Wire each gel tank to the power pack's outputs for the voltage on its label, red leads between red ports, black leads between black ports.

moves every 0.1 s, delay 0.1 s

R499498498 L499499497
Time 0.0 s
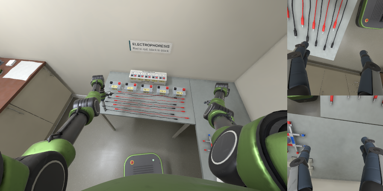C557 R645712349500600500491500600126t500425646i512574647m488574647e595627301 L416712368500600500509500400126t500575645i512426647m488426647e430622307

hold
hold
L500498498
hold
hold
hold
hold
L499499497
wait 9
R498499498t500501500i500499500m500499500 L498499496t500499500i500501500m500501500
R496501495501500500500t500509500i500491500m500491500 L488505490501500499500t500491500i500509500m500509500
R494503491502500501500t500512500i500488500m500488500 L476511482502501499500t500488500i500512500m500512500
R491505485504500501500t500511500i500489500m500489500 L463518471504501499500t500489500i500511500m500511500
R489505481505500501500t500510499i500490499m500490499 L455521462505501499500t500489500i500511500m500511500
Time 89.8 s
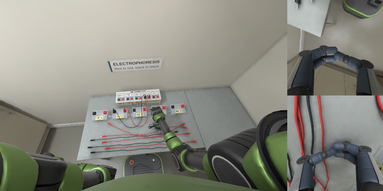C557 R531742318499600504464496593000t500495628i512503630m488503630e552656256 L375724240496600509537510408000t500506629i512497630m488496630e455656235

hold
hold
hold
hold
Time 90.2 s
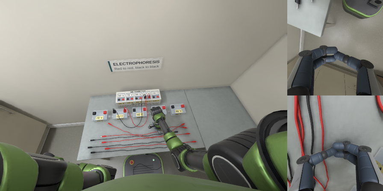C557 R531742318499600504464496593000t500495627i512503630m488503630e552656256 L375724240496600509537510408000t500506629i512497630m488496630e455656235

hold
hold
hold
hold
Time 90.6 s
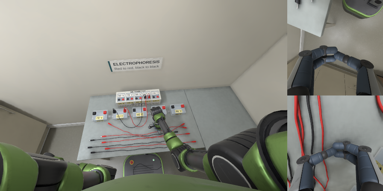C557 R531742318499600504464496593000t500495627i512503630m488503630e552656256 L375724240496600509537510408000t500506629i512497630m488496630e455656235

hold
hold
hold
hold
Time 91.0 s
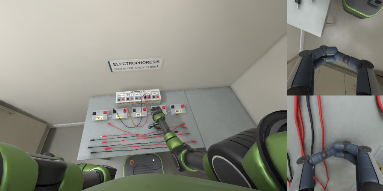C557 R531742318499600504464496593000t500495627i512503630m488503630e552656256 L375724240496600509537510408000t500506629i512497630m488496630e455656235

hold
hold
hold
hold
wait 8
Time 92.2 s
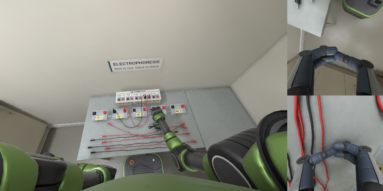C557 R531742318499600504464496593000t500495627i512503630m488503630e552656256 L375724240496600509537510408000t500506629i512497630m488496630e455656235

hold
hold
hold
hold
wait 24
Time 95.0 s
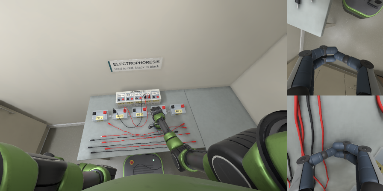C557 R531742318499600504464496593000t500495627i512503630m488503630e552656256 L375724240496600509537510408000t500506629i512497630m488496630e455656235

hold
hold
hold
hold
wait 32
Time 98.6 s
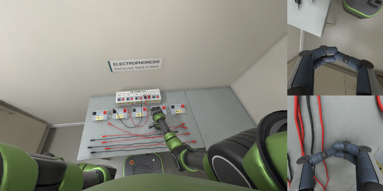C557 R531742318499600504464496593000t500495627i512503630m488503630e552656256 L375724240496600509537510408000t500506629i512497630m488496630e455656235

hold
hold
hold
hold
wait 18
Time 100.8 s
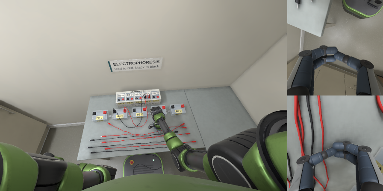C557 R531742318499600504464496593000t500495627i512503630m488503630e552656256 L375724240496600509537510408000t500506629i512497630m488496630e455656235

hold
hold
hold
hold
hold
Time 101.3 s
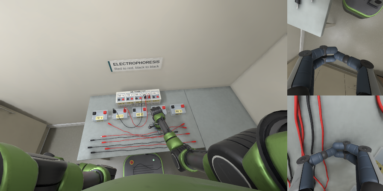C557 R531742318499600504464496593000t500495627i512503630m488503630e552656256 L375724240496600509537510408000t500506629i512497630m488496630e455656235

hold
hold
hold
hold
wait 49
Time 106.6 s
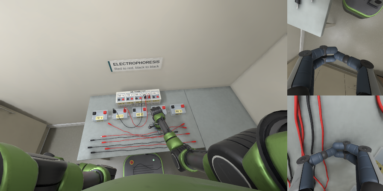C557 R531742318499600504464496593000t500495627i512503630m488503630e552656256 L375724240496600509537510408000t500506629i512497630m488496630e455656235

hold
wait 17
R500495499503500501500
R500489499506500502500t500498501i500503500m500503500 Lt500503500i500496500m500497500
R501481498509500504500t500490502i500510501m500510501 Lt500510500i500489500m500490500
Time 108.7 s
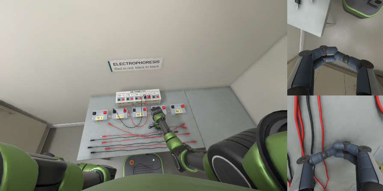C557 R531742318498600505464495593000t500495628i512503630m488503630e552656256 L375724240496600509537510408000t500506629i512496630m488496630e455656235

R502476497511500504500t500486502i500515501m500515501 L502500501t500513500i500486500m500486500
R509470492513500505500 L511503511501501500500i500488500
R516467486514501504500i500508500 L522506524m500492500
R524469481512502503500 L535509536502502499500
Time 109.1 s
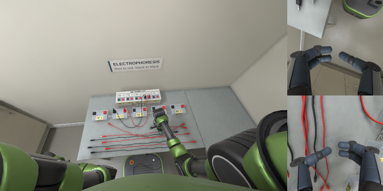C557 R532733317493598518464481591017t500482630i512516631m488516631e556656246 L377725242496599509537510408017t500518629i512484630m488484630e455656235

R528473479510502501500 L543510542502502499500
R529479480507502500500 L547511545502503499500
R529484482504503499500 L549512546503504499500
R528490485501503499500 L550513546503504499500
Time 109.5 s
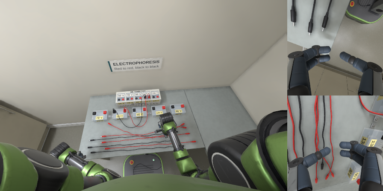C557 R540724311492595529467470589020t500481630i512518631m488518631e560654230 L390728257497599511535511407020t500519629i512482630m488481630e461655230

R528495488499504498500 L550513546503504499500
R527501492498504498500 L551514544503504499500
R527505494497504498500 L553513542503505499500
R527508496497504499500 L556512538503505499500
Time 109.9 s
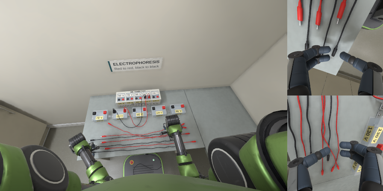C557 R550723308495596529470471591020t500481630i512518631m488518631e558653223 L407733272498599513530513406021t500519629i512482630m488481630e461654222

R528509496497504499500 L559509535502505499500
R528510496496505499500 L563505528502505499500
R528509496496505499500 L566501521501505499500
R527509495495505500500 L568496512501505499500
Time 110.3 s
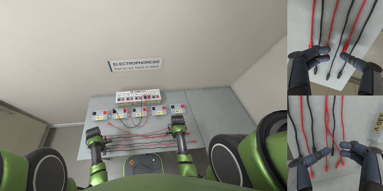C557 R559726306497597525475475593020t500481630i512518631m488518631e555653223 L427735283498599515524515404021t500519629i512482630m488481630e454653216

R527508493495504500500 L568492505501505499500
R526507492496504500500 L568490499501505499500
R526505491497504500500 L569490496500506499500
R525504491497504500500 L569491494499506499500
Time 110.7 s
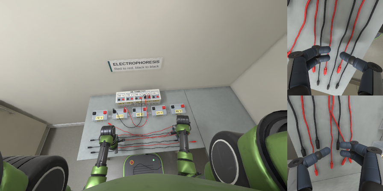C557 R568729304498598520480480596020t500481630i512518631m488518631e551654226 L450733285499599515519515403021t500519629i512482630m488481630e445653211

R524503489497504500500 L569492494497506498500
R522502489497504500500 L569493494496505498500
R522500488498504500500 L569494494496505499500
R521499487498504500500 L570495494496505499500
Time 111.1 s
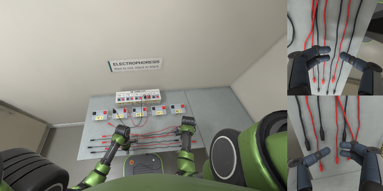C557 R577730300498599517484483597020t500481630i512518631m488518631e549654228 L473731284500599512512512401021t500519629i512482630m488481630e436654216

R521499486498504500500 L570496494495505500500
R520498486498504500500 L570497494495504499500
R519498486498503500500 L567497493495504500500
R516498488 L558498493
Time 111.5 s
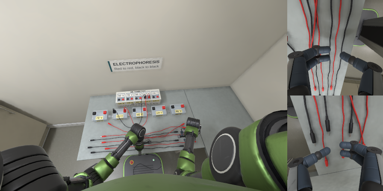C557 R584730296498599515489485598020t500481630i512518631m488518631e546654229 L496730281499600507507507400021t500519629i512482630m488481630e439656229

R512498490499502499500 L546498494497502500500
L528498496498501499500
hold
R500499499 L503499498
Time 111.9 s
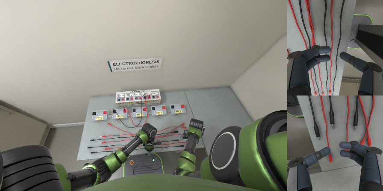C557 R587729293499599514491486599020t500481630i512518631m488518631e544654229 L510729279499600504504504400021t500519629i512482630m488481630e446656238

hold
hold
B497500500
R500500499 B487500500
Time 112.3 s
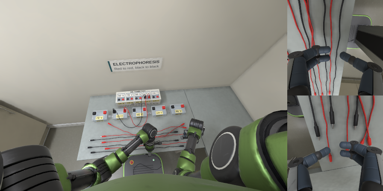C557 R588729293499599514491486599020t500481630i512518631m488518631e545654229 L511729279500600504504504400021t500519629i512482630m488481630e447656239

B473500500
B459500500
B448500500
B440500500
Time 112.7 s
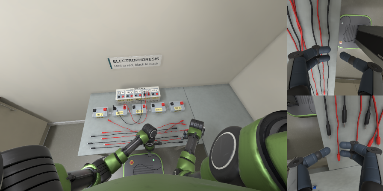C557 R588729291499599513491487599020t500481630i512518631m488518631e544654229 L511729277500600503504503400021t500519629i512482630m488481630e446656238

B435500500
B435500500
B439500500
B447500500
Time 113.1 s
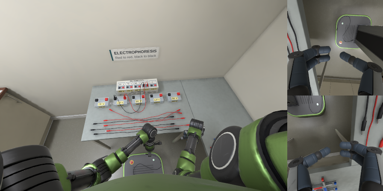C557 R588729294499599514491486599020t500481630i512518631m488518631e544654234 L511729280500600504504504400021t500519629i512482630m488481630e446656243

B456500500
B468500500
B482500500
hold
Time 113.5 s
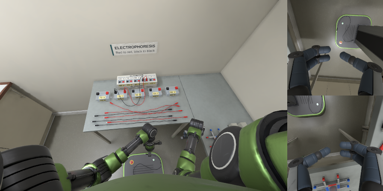C557 R587729294499599514491486599020t500481630i512518631m488518631e544654233 L511729280500600504504504400021t500519629i512482630m488481630e446656242

hold
hold
hold
hold
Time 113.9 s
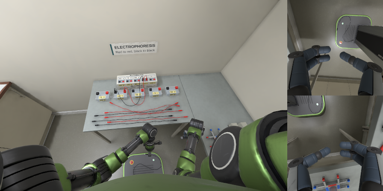C557 R588729292499599513491487599020t500481630i512518631m488518631e545654228 L511729279500600504504504400021t500519629i512482630m488481630e447656237

hold
hold
hold
hold
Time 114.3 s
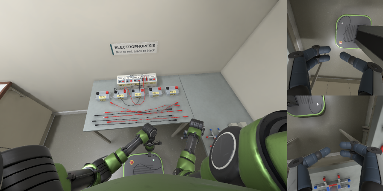C557 R588729293499599514491486599020t500481630i512518631m488518631e544654230 L511729279500600504504504400021t500519629i512482630m488481630e447656239

hold
hold
hold
hold
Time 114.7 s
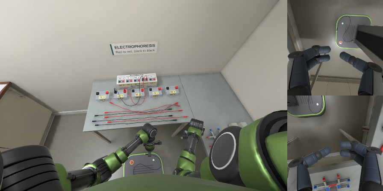C557 R588729293499599513491486599020t500481630i512518631m488518631e545654229 L511729279500600504504504400021t500519629i512482630m488481630e447656238

R500501499 L500501499
R500504499e500505500 L500504499e500505500
R500508499e500509500 L499509499e500509500
R499513499e500514499 L499513499e500514500
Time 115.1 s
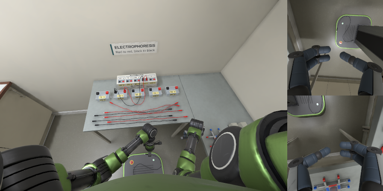C557 R588730293499599514491486599020t500481630i512518631m488518631e545654230 L511729279500600504504504400021t500519629i512482630m488481630e447656239

R499516499e500517500 L499516499e500518500
R499520499e500521500 L500520500e500521500
R500524499e500524500 L500524499e500524500
R500528500e500526501 L500528499e500526500
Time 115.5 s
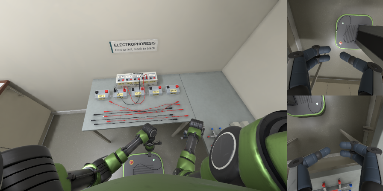C557 R588729293499599514491486599020t500481630i512518631m488518631e545653229 L511729279500600504504504400021t500519629i512482630m488481630e447655239

R500531500e501527501 L499532499e501527501
R499530500e501527501 L499531500e501527501
R499529499e500527500 L500529500e501527501
R499526499e500527500 L500526500e500527500
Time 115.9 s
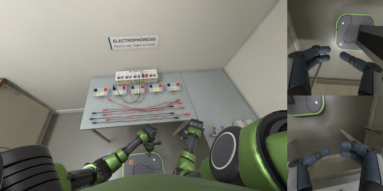C557 R588731293499599514491486599020t500481630i512518631m488518631e545653230 L511731279500600504504504400021t500519629i512482630m488481630e447655239

R500527499e500527500 L500527499e500527500
R500527499e500527500 L499527499e500527500
R500526499e500527500 L499526499e500527500
R499525499e500527500 L499526499e500527500
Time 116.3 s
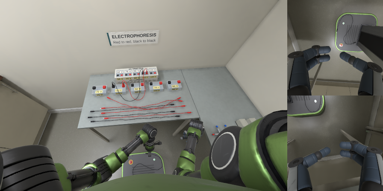C557 R588731293499599514491486599020t500481630i512518631m488518631e545653230 L511731279500600504504504400021t500519629i512482630m488481630e447655239

R499526499e500527500 L500526499e500527500
R499526499e500527500 L500526499e500527500
R500527499e500527500 L500527499e500527500
R500526500e500527500 L500526500e500527500
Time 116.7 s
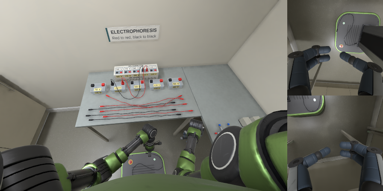C557 R588731293499599514491486599020t500481630i512518631m488518631e545653230 L511731279500600504504504400021t500519629i512482630m488481630e447655239

R500527500e500527500 L499527500e500527500
R500526500e500527500 L499526500e500527500
R499526499e500527500 L499526499e500527500
R500525499e500527500 L500525499e500527500
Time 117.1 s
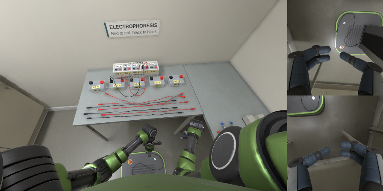C557 R588731293499599514491486599020t500481630i512518631m488518631e545653230 L511731279500600504504504400021t500519629i512482630m488481630e447655239

R499526499e500527500 L500527499e500527500
R500526499e500527500 L500526499e500527500
R500526499e500527500 L500526499e500527500
R500527499e500527500 L500527499e500527500
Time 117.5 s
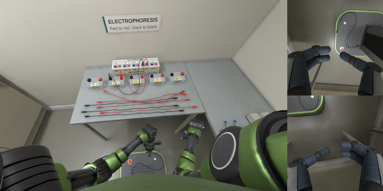C557 R588731293499599514491486599020t500481630i512518631m488518631e545653230 L511731279500600504504504400021t500519629i512482630m488481630e447655239

R499526500e500527500 L500527500e500527500
R499527500e500527500 L499528500e500527500
R499526500e500527500 L499526500e500527500
R500527499e500527500 L499526499e500527500
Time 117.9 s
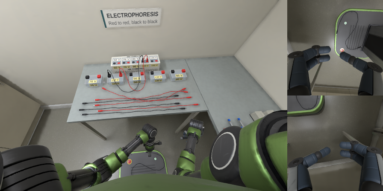C557 R588731293499599514491486599020t500481630i512518631m488518631e545653230 L511731279500600504504504400021t500519629i512482630m488481630e447655239

R500527499e500527500 L500526499e500527500
R500527499e500527500 L500527499e500527500
R500526499e500527500 L500527500e500527500
R500526500e500527500 L500526500e500527500
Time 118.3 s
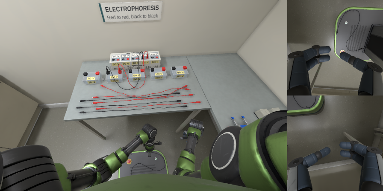C557 R588731293499599514491486599020t500481630i512518631m488518631e545653230 L511731279500600504504504400021t500519629i512482630m488481630e447655239

R500525500e500527500 L500525500e500527500
R499526500e500527500 L500526499e500527500
R499526499e500527500 L500526499e500527500
R499527499e500527500 L499527499e500527500
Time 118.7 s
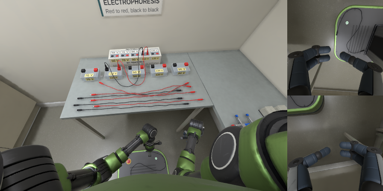C557 R588731293499599514491486599020t500481630i512518631m488518631e545653230 L511730279500600504504504400021t500519629i512482630m488481630e447655239

R500526499e500527500 L499527500e500527500
R500526500e500527500 L499527500e500527500
R500526500e500527500 L500526500e500527500
R500525500e500527500 L500525499e500527500
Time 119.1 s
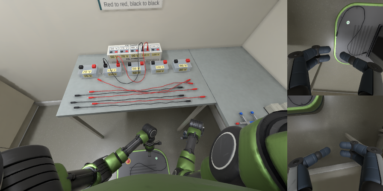C557 R588731293499599514491486599020t500481630i512518631m488518631e545653230 L511731279500600504504504400021t500519629i512482630m488481630e447655239

R500522499e499527499 L500522499e499527499
R500518499e499524499 L500518499e499524499
R500513499e499518499 L500514500e499519499
R500509500e500512500 L500510500e500512500
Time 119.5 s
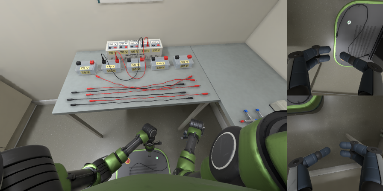C557 R588730293499599514491486599020t500481630i512518631m488518631e545653230 L511729279500600504504504400021t500519629i512482630m488481630e447655239

R500505500
hold
hold
hold
R499501499 L499501499
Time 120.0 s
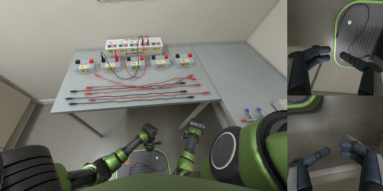C557 R588729293499599514491486599020t500481630i512518631m488518631e545654230 L511729279500600504504504400021t500519629i512482630m488481630e447656239

R499505499e500505500 L499505499e500505500
R499512499e500512500 L499513499e500513500
R500521500e500521500 L500521500e500521500
R500528500e500526501 L500529500e501526501
R500533500e501528501 L500533500e501527501
